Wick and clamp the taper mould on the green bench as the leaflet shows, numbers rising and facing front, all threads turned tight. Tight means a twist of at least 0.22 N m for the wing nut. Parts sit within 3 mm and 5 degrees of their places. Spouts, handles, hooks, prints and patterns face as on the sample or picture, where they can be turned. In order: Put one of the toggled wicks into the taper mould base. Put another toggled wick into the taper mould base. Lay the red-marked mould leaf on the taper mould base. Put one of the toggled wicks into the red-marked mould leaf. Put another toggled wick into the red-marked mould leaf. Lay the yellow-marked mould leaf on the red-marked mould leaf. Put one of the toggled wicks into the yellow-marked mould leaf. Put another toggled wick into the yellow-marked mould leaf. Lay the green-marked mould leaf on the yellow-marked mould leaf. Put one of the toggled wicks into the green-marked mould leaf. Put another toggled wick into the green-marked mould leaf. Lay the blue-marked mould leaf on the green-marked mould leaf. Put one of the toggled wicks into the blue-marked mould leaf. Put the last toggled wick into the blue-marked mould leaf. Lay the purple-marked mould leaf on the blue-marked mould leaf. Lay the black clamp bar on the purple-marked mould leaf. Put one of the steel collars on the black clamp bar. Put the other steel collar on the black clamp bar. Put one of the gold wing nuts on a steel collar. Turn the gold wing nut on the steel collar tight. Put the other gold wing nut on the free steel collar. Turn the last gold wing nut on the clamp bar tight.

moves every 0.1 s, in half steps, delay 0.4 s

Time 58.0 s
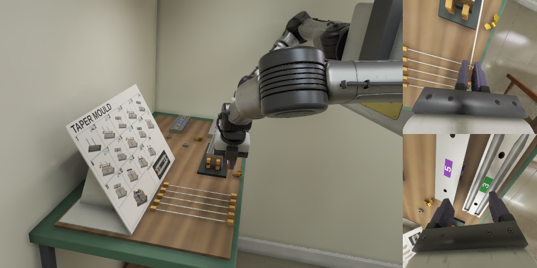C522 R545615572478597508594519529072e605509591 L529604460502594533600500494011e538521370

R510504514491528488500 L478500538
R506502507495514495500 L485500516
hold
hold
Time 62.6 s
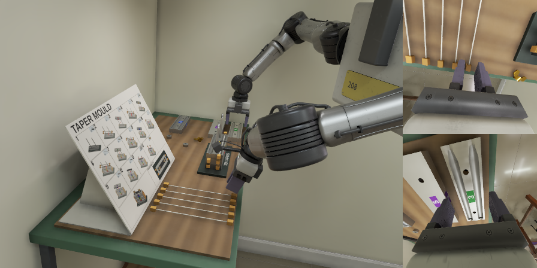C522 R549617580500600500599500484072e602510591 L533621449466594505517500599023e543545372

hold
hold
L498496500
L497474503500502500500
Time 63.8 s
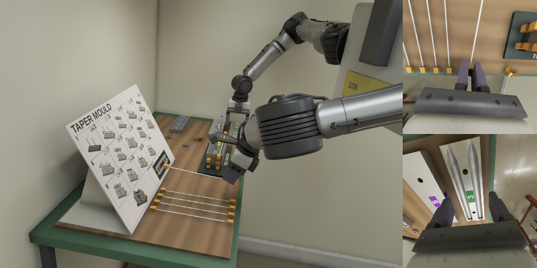C522 R549617580500600500599500484072e602510591 L530614456468594511534500594011e541539376

L475486549500558500500
L477492543500558502500
L480496538500558502500
L482500535500556500500
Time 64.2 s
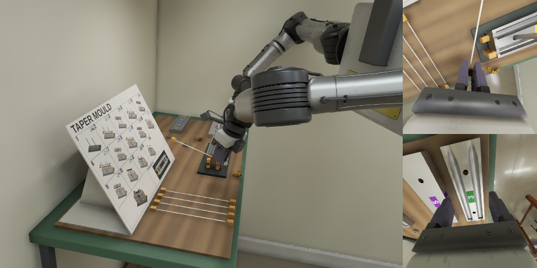C522 R549617580500600500599500484072e602510591 L522606471475594523569500572011e539530385

L486500534500556500500
L492502525500556500500
L497500515500554502500
L503500505500542502500
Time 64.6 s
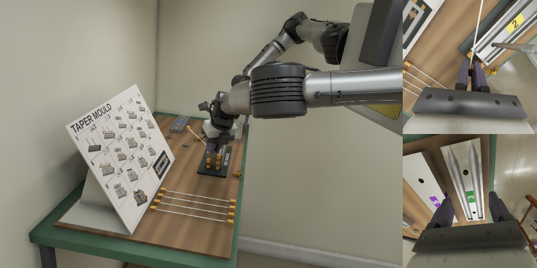C522 R549617580500600500599500484072e602510591 L517604480487594532593500537011e539530392

L506500501500530500500e502502508
L504500499500516500500
L500500500
hold
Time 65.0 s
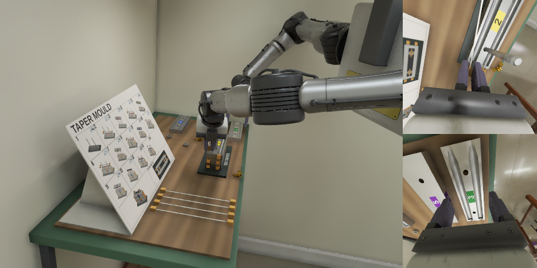C522 R549617580500600500599500484072e602510591 L515604486501594534600500498011e541535397

hold
hold
R500522500500502500500 L502514500
R502546500 L504530499500502500500
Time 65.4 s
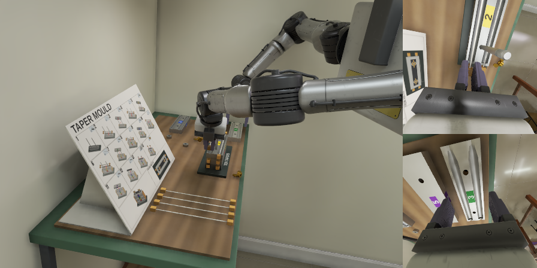C522 R549617580500600500599500484072e602509591 L516604486505594534599500484011e541535398

R502550500 L504534499
R502540500502502500474 L502526500500500500512
R500522500 L500514500
R500508500500500500500
hold
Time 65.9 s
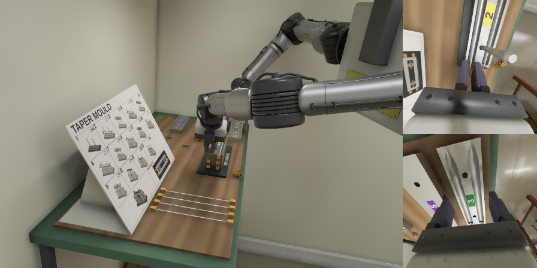C522 R549622580500600500599500483072e599511590 L516607486506594534599500483011e542537398

hold
hold
hold
hold
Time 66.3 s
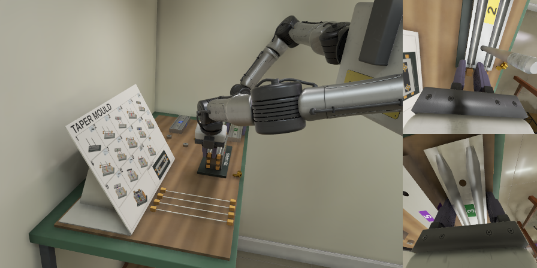C522 R549627580500600500598500482058e595514590 L516611486506594534599500483023e543540399

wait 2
L500496500
L501476494500498500500
R500496500 L504458481500492500500
R496476499 L508472440498474500500e482460432
R488452495 L516500404500456500500e484464399
R465434484 L519518382500448500500e492474389
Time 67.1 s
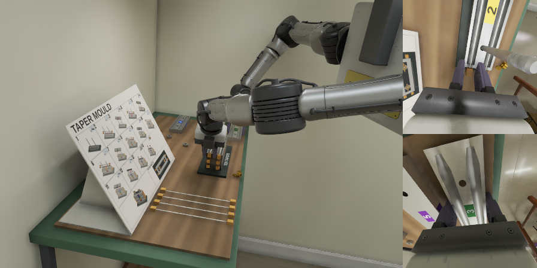C522 R550628580500600500598500483056e595514590 L517610486506594534599500483023e542540399

R437426470 L521522382500446498500e502482388
R415426463 L518520389500444498500
R410432458 L516520395500444500500
R414436451 L514520404500444500500
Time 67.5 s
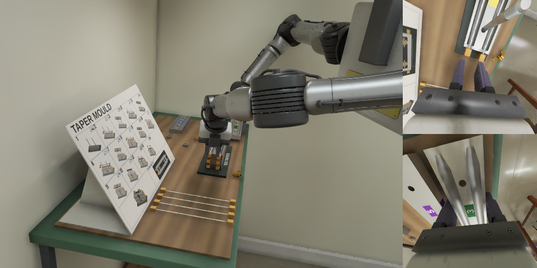C522 R549623580500600500598500483056e598512590 L518605474499594534600501501023e539532385

R418436444 L514518412500442500500
R430438431 L512516423500442500500
R441440418 L510514430500442500500
R457446406 L509514436500442500500e526526453
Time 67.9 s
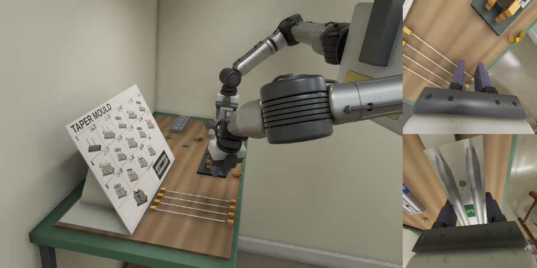C522 R533608572500600500598500482056e596512590 L522610450486594531591501541023e541531363

R467450399500498500500 L508510440500442500500e525524459
R477456397 L508510447500444500500e524526465
R483460397 L507510453500446500500e522528474
R491466405 L506508466500456500500e516520482
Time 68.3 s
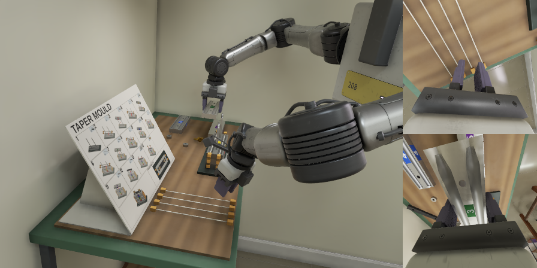C522 R518595558500600500598500482056e586516588 L525613433474594522567501575023e547537348

R495472419e452504481 L505504476500470500500
R498482443e466498486 L502502489500484500500
R500488465
R500492484
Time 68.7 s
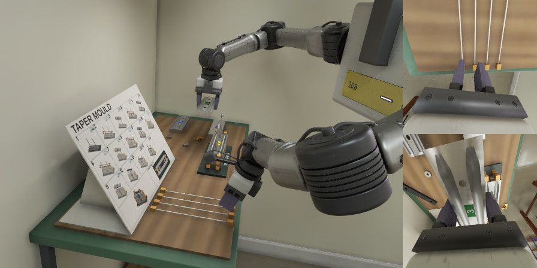C522 R513586536500600501599500483056e575519585 L527615421467594510531500595023e552542341

R500494492
hold
R500498498
hold
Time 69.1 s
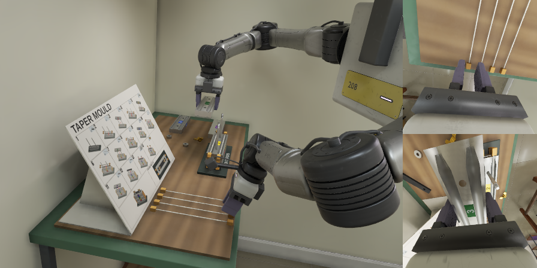C522 R512582522500600501599500483056e567520581 L528616418466594505516500599023e553544339

hold
hold
R514502488
R531504476
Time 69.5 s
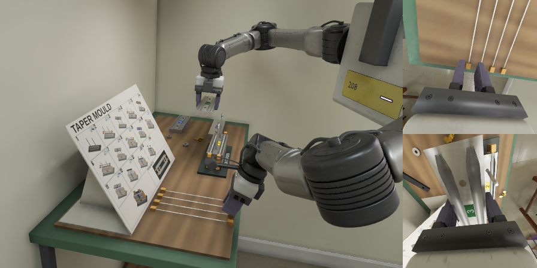C522 R512581521500600500599500483056e566520581 L528616418466594505516500599023e553544339

R541508465498500500500
R543508465
R536506471
R525504477
R517502486
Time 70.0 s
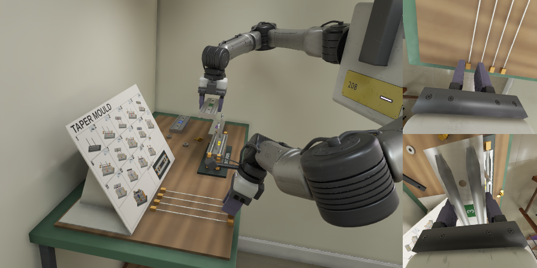C522 R516582518500600500599500483056e566520581 L528616418466594505517500599023e553544339

R512502491
R507506496
R501510498
R498510500
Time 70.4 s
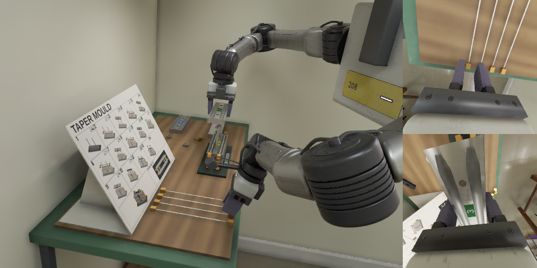C522 R523584512500600500599500483056e565521580 L528616418466594505517500599023e553544339

R498510500
hold
R500500500
hold
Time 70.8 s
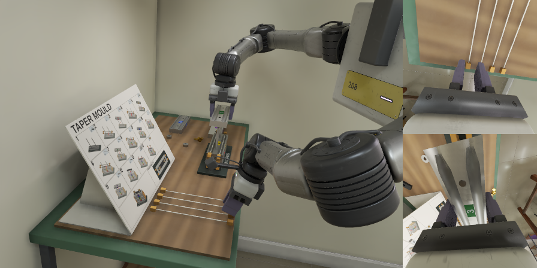C522 R525586511500600500599500483056e565522580 L528616418466594505517500599023e553544339

hold
R500522500 L500522500
R500546500 L500544500
R500566500 L502550500
R498572500 L502538500500502500484
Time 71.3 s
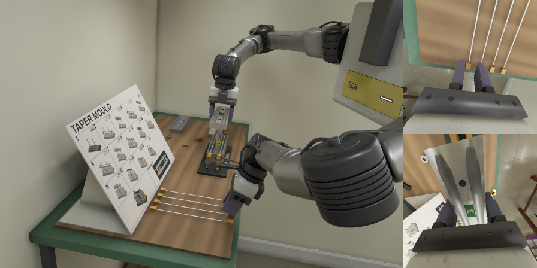C522 R525587511500600500599500483056e565523580 L528616418466594505517500599023e553544339

R500566500 L500522500
R500552500
R499536502 L498500500
R500526500500500500516
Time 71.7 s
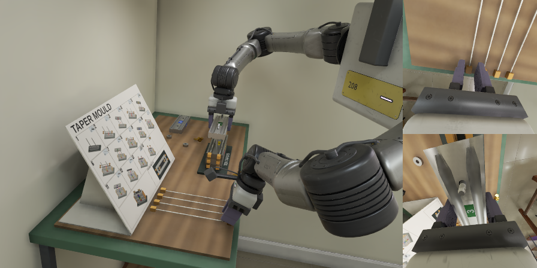C522 R525598511500600500599500483056e563526579 L528624418466594505517500599023e555549340

R500514500
hold
hold
hold
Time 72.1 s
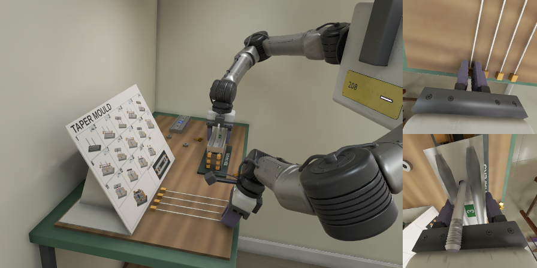C522 R525609511500600500599500483056e561530577 L528626418466594506517500598011e555551341

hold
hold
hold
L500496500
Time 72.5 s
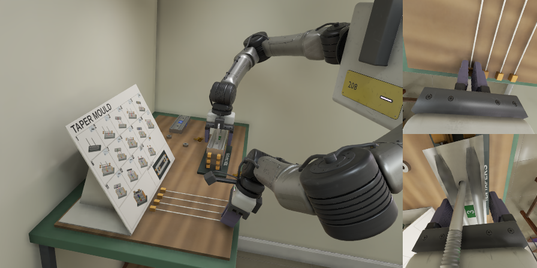C522 R525610511500600500599500483072e561531576 L528626418466594506517500598011e555551341

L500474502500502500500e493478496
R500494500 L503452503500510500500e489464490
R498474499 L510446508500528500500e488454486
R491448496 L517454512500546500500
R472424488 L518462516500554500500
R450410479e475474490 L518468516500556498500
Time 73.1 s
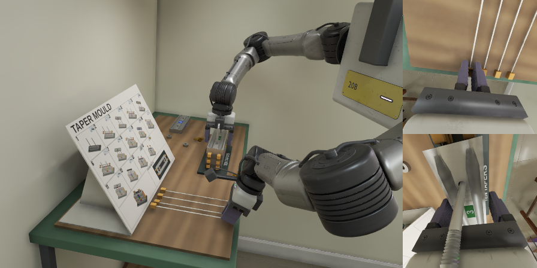C522 R525610511500600500599500483072e561531576 L528622418466594506519500598011e555549340

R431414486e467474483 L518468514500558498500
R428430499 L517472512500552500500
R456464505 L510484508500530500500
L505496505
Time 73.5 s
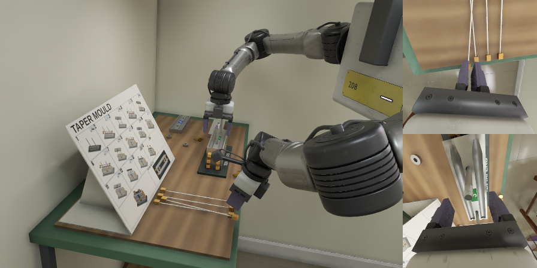C522 R521598509500600500599500483072e561528577 L531613421470594517550500587005e552539338

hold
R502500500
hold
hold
